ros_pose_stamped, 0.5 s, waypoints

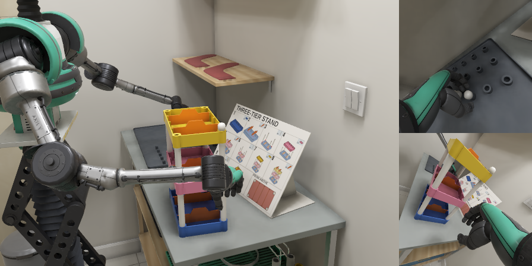R 481 -322 186, 11 28 -95, 35 89 31, 29, tips 15 25 124, 21 69 125, 4 69 125, -12 70 122, -28 72 109. L 534 479 37, -1 1 -100, -96 -28 0, 35, tips 15 -22 124, 24 -71 125, 6 -72 125, -10 -40 66, -21 -39 59. Base. Camera 321 -1188 694, 12 93 -34, 99 -14 -4
right_pose: {position: {x: 0.4813, y: -0.3218, z: 0.1856}, orientation: {x: 0.184, y: 0.971, z: 0.152, w: 0.030}}
right_gripper: {position: 0.0294}
right_thumb: {thumb_x: 0.0151, thumb_y: 0.0248, thumb_z: 0.1245}
right_index: {index_x: 0.0209, index_y: 0.0691, index_z: 0.1251}
right_middle: {middle_x: 0.0041, middle_y: 0.0695, middle_z: 0.1249}
right_ring: {ring_x: -0.0124, ring_y: 0.0701, ring_z: 0.1217}
right_little: {little_x: -0.0275, little_y: 0.0721, little_z: 0.1094}
left_pose: {position: {x: 0.5339, y: 0.4788, z: 0.0366}, orientation: {x: -0.799, y: 0.601, z: 0.004, w: 0.001}}
left_gripper: {position: 0.0346}
left_thumb: {thumb_x: 0.0149, thumb_y: -0.0220, thumb_z: 0.1241}
left_index: {index_x: 0.0237, index_y: -0.0713, index_z: 0.1252}
left_middle: {middle_x: 0.0063, middle_y: -0.0718, middle_z: 0.1252}
left_ring: {ring_x: -0.0100, ring_y: -0.0402, ring_z: 0.0657}
left_little: {little_x: -0.0212, little_y: -0.0390, little_z: 0.0594}
base: {forward: 0.0000, left: 0.0000, turn_left: 0.000}

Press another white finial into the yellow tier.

right_pose: {position: {x: 0.4814, y: -0.3220, z: 0.1855}, orientation: {x: 0.184, y: 0.971, z: 0.152, w: 0.030}}
right_gripper: {position: 0.0298}
right_thumb: {thumb_x: 0.0151, thumb_y: 0.0249, thumb_z: 0.1245}
right_index: {index_x: 0.0209, index_y: 0.0690, index_z: 0.1255}
right_middle: {middle_x: 0.0041, middle_y: 0.0690, middle_z: 0.1254}
right_ring: {ring_x: -0.0124, ring_y: 0.0700, ring_z: 0.1217}
right_little: {little_x: -0.0274, little_y: 0.0720, little_z: 0.1094}
left_pose: {position: {x: 0.5340, y: 0.4788, z: 0.0363}, orientation: {x: -0.799, y: 0.601, z: 0.005, w: 0.001}}
left_gripper: {position: 0.0190}
left_thumb: {thumb_x: 0.0150, thumb_y: -0.0293, thumb_z: 0.1242}
left_index: {index_x: 0.0237, index_y: -0.0636, index_z: 0.1252}
left_middle: {middle_x: 0.0062, middle_y: -0.0620, middle_z: 0.1253}
left_ring: {ring_x: -0.0100, ring_y: -0.0402, ring_z: 0.0653}
left_little: {little_x: -0.0211, little_y: -0.0390, little_z: 0.0590}
